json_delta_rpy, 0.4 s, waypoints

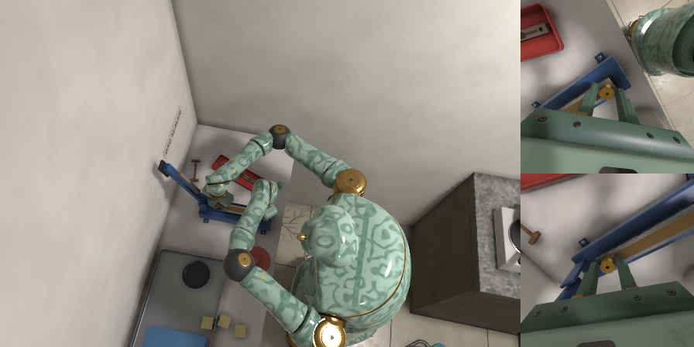R 579 -147 85, 7 1 -100, -96 27 -6, 32. L 401 -156 86, 0 0 -100, -72 70 0, 33. Base. Camera 313 366 1494, 9 -44 -90, -97 -25 2

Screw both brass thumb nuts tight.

{"right": {"position": {"x": -0.8, "y": 0.0, "z": 0.4}, "rotation": {"roll": -3.2, "pitch": 1.1, "yaw": 52.4}}, "left": {"position": {"x": 0.1, "y": 0.6, "z": 0.1}, "rotation": {"roll": -0.1, "pitch": -0.1, "yaw": 52.4}}, "base": {"forward": 0.0, "left": -0.1, "turn_left": 0.0}}
